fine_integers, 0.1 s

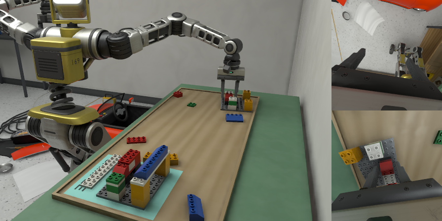R 237 -641 879, 0 0 -100, -19 98 0, 44. L 288 364 1074, 0 0 -100, 0 -100 0, 110. Base. Camera -951 -834 1272, 86 36 -37, 38 -92 0
23706,-64073,87877,-2941,31251,-2,4433,28840,36426,107366,-31415,-14,-1,11000,0,0,0

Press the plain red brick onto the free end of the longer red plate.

23732,-63845,89277,-2812,31346,-43,4433,28843,36418,107349,-31416,-12,-1,11000,-8,1,0
